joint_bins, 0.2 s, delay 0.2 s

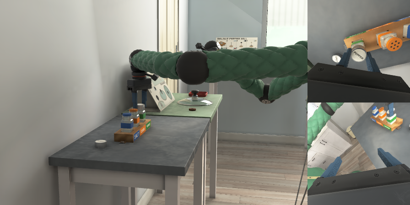R joints 49 39 -36 120 -76 72 -5, 650 -47 1006, -9 87 -49, 91 -13 -39, 110. L joints 87 41 -88 88 -92 90 -154, 879 223 868, 0 0 -100, 37 93 0, 44. Torso joints 551. Camera 112 1831 1188, 39 -90 -17, -92 -40 -1

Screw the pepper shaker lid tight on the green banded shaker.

128 128 128 128 128 128 128 255 128 128 128 128 128 128 128 129 128
